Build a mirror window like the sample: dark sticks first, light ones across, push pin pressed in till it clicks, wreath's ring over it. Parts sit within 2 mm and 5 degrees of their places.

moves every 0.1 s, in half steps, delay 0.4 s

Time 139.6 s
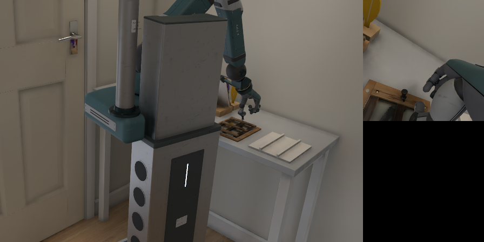C523 R583657653498600504586500551011t517528607i517566608m506544574e531525613

R485516527500494500500
R484526530500492500500
R487532525500494500500
R493534515
R496530505
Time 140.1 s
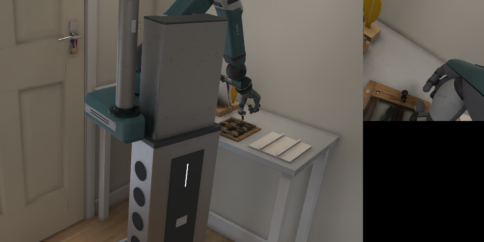C523 R581659657498600504584500554011t517528606i517566608m506544574e531526615

R497518501
hold
hold
Rt500504500i500495500
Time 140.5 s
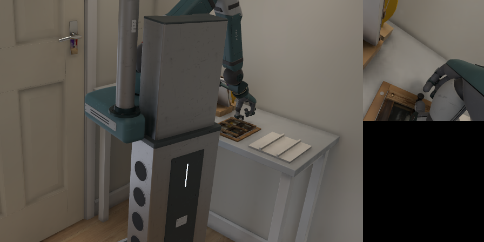C523 R580666659498600503583500556011t517528606i517566608m506544574e534530619

hold
hold
Rt500502500i500495500
Rt500502500i500495500
Ri500495500
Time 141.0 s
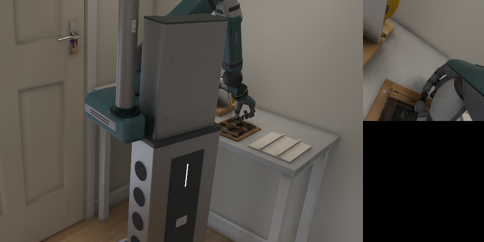C523 R580666659498600504583500556009t517530606i518564608m506544574e534531620

Rt501503500i501495500
Rt500498500i500497500
Rt500500499i500499499
Rt500502498i500498498m500500497
